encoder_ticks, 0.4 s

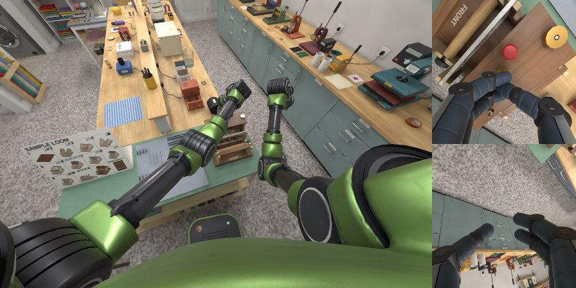R joints 16 27 99 -39 -104 -75, 656 -456 306, 55 -16 -82, 53 83 19, 25, tips 0 -22 145, 12 20 147, -12 20 146. L joints -39 58 36 -40 -92 -95, 660 -160 249, 0 1 -100, 66 75 0, 0, tips 0 -1 140, 12 1 144, -12 0 143. Torso joints 768. Base. Camera 105 -15 899, 51 -9 -85, -17 -99 0
2229,2359,3172,1609,870,1194,25,0,-22,145,12,20,147,-12,20,146,1601,2711,2462,1591,1000,970,0,0,-1,140,12,1,144,-12,0,143,768,0,0,2048

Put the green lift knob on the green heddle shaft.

2230,2359,3172,1609,871,1194,25,0,-22,145,12,20,147,-12,21,146,1600,2710,2468,1590,995,966,22,0,20,145,12,-19,146,-12,-19,147,768,0,0,2048
